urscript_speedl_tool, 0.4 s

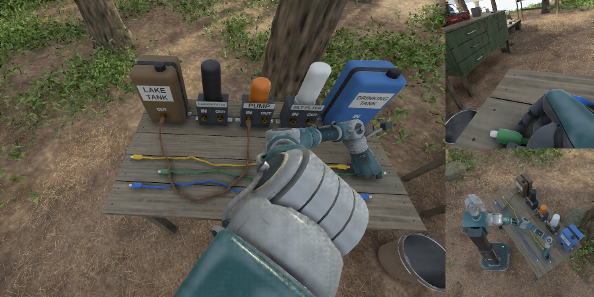R 605 643 314, 67 74 -3, -3 -1 -100, 5, tips 16 32 124, 16 60 125, 6 45 63, -10 42 56, -22 42 51. Base. Head -53 56. Camera 1461, 0 83 56, 100 0 0

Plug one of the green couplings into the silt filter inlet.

speedl(in_tool([0.076, -0.001, -0.129, 0.00, 0.00, 0.00]), a=5)
rq_move(255)
set_thumb([0.000, 0.000, 0.000])
set_index([0.000, 0.000, 0.000])
set_middle([0.000, 0.000, 0.000])
set_ring([0.000, 0.000, 0.000])
set_little([0.000, 0.000, 0.000])
set_base([0.000, 0.000, 0.000])
set_head([0.00, 0.00])
